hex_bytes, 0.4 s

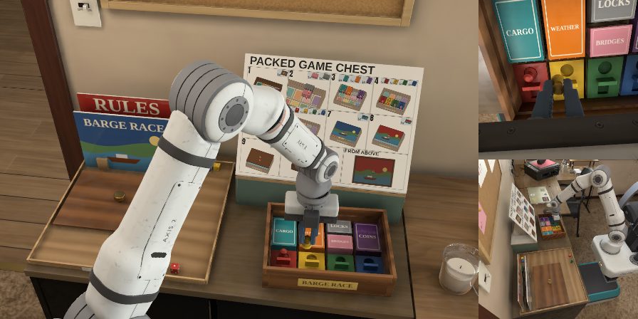R 149 917 827, -1 100 0, 100 1 -9, 13. Base. Camera 1007, 0 64 77, 100 0 0

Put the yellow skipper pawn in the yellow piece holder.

7DC88987E7FB808801FFF800800800
